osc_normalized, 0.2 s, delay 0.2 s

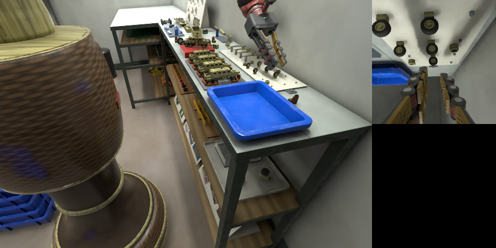R 705 -8 840, -1 -85 -53, 100 -1 0, 21. Base. Camera 303 -500 1052, 16 77 -62, 97 -23 -4

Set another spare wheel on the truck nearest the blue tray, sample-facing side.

[0.003, -0.002, -0.042, 0.000, 0.000, 0.000, 0.68, 0.000, 0.000, 0.000]
